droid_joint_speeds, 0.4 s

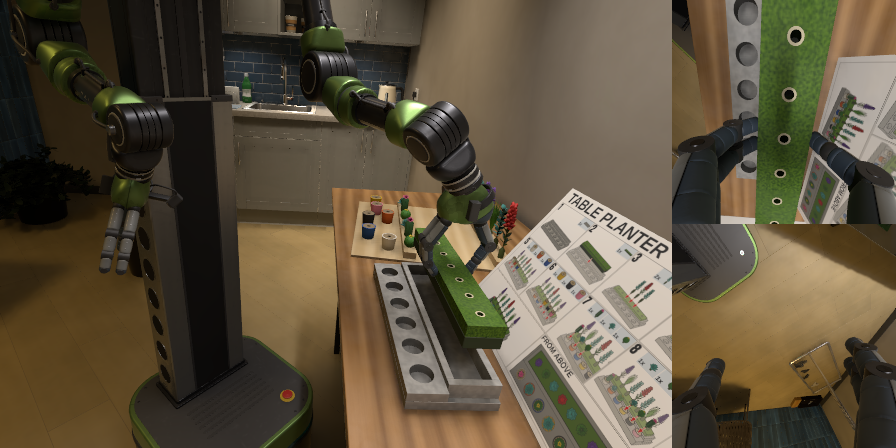R joints -2 -41 117 1 -107 34, 137 -267 119, 7 -35 -93, 89 -40 22, 126, tips 0 -75 146, 12 74 147, -12 74 147. L joints -19 17 69 -36 -69 -111, 593 109 140, -1 -2 -100, 74 67 -2, 49, tips 0 34 144, 12 -32 146, -12 -33 146. Torso joints 828. Base. Camera 796 -467 453, -58 71 -40, 76 65 6

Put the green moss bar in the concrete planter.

[-0.01, 0.00, 0.00, 0.00, 0.00, 0.01, 0.00, 0.000, 0.000, 0.000, 0.000, 0.000, 0.000, 0.000, 0.000, 0.000, -0.01, 0.02, -0.16, -0.04, 0.09, 0.11, 0.73, 0.000, 0.000, 0.000, 0.000, 0.000, 0.000, 0.000, 0.000, 0.000, 0.000, 0.000, 0.000, 0.000]
